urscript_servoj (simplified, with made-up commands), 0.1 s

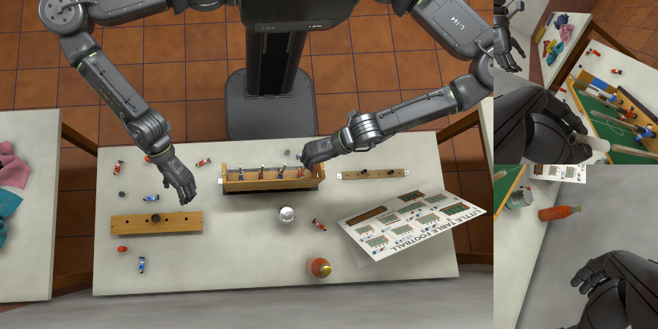R joints 104 82 -123 120 54 -27 -13, 503 -319 988, 50 -28 -82, 50 87 1, 51, tips 12 8 104, 18 71 105, 3 71 105, -10 71 103, -23 73 92. L joints 92 45 -119 119 72 -22 -15, 424 51 931, 25 -7 -97, 2 100 -7, 6, tips 13 -29 104, 18 -49 105, 3 -45 105, -11 -42 102, -24 -43 92. Torso joints 772. Base. Camera 649 -140 1946, -21 1 -98, 5 100 0
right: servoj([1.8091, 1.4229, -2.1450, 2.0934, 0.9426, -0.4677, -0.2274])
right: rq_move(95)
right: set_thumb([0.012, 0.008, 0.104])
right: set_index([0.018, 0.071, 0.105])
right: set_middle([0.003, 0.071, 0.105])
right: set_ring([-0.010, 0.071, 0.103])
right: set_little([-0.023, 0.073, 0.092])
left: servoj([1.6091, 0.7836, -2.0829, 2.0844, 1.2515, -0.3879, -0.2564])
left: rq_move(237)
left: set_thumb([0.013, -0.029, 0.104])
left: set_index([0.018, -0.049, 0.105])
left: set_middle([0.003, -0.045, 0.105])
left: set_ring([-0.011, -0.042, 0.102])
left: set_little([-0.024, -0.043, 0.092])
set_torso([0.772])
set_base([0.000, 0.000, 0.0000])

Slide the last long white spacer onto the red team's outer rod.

right: rq_move(94)
right: set_thumb([0.013, 0.007, 0.104])
left: servoj([1.6074, 0.7619, -2.0898, 2.0700, 1.2629, -0.4082, -0.2535])
left: rq_move(255)
left: set_thumb([0.014, -0.040, 0.100])
left: set_index([0.017, -0.040, 0.102])
left: set_middle([0.003, -0.042, 0.103])
left: set_little([-0.023, -0.043, 0.092])
set_base([0.000, 0.000, 0.0002])
